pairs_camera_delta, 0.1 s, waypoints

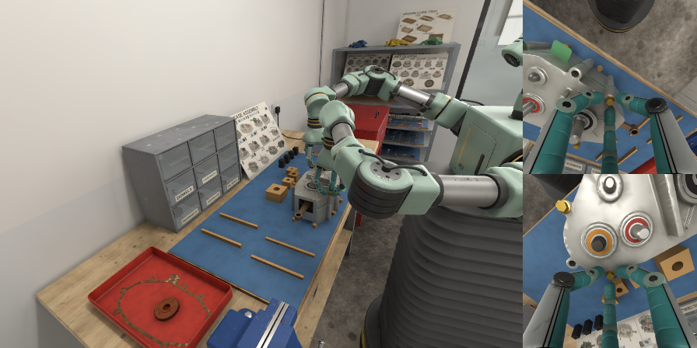R 207 -44 975, 6 88 47, -100 2 8, 21, tips 0 -18 146, 16 9 147, -16 9 147. L 220 52 795, 6 88 48, 53 38 -76, 21, tips 0 18 146, 16 -9 147, -16 -9 146. Base. Camera 567, -6 -88 -47

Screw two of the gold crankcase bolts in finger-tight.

R: position x=+0 y=+0 z=+0 rotation rx=+0.0 ry=+0.2 rz=+0.0 grip=-12 thumb thumb_x=+0 thumb_y=+7 thumb_z=+0 index index_x=-6 index_y=-3 index_z=+0 middle middle_x=+6 middle_y=-4 middle_z=+0 | L: position x=+0 y=+0 z=+0 rotation rx=+0.0 ry=+0.1 rz=+0.1 grip=-10 thumb thumb_x=+0 thumb_y=-6 thumb_z=+0 index index_x=-6 index_y=+3 index_z=+0 middle middle_x=+5 middle_y=+3 middle_z=+0 | base forward=+0 left=+0 turn_left=+0.0
